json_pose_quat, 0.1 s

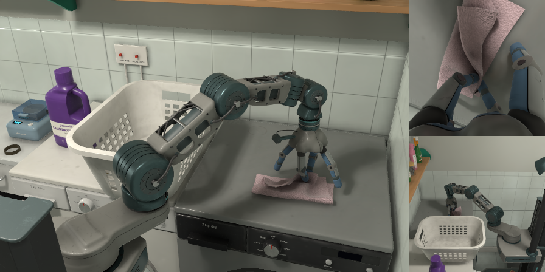R 566 -442 39, -8 -5 -100, 95 -31 -6, 0, tips 0 -7 159, 98 0 155, 0 10 159, -98 0 156. Camera -529 -493 811, 81 28 -51, 31 -95 -3
{"arm": {"position": [0.566, -0.442, 0.039], "rotation": [0.001, -0.807, -0.588, 0.048], "gripper": 0.000, "thumb": [0.000, -0.007, 0.159], "index": [0.098, 0.000, 0.155], "middle": [0.000, 0.010, 0.159], "ring": [-0.098, 0.000, 0.156]}}

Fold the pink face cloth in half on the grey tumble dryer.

{"arm": {"position": [0.566, -0.443, 0.039], "rotation": [0.001, -0.816, -0.577, 0.046], "gripper": 0.001, "thumb": [0.000, 0.011, 0.148], "middle": [0.000, -0.016, 0.143], "ring": [-0.098, 0.000, 0.155]}}
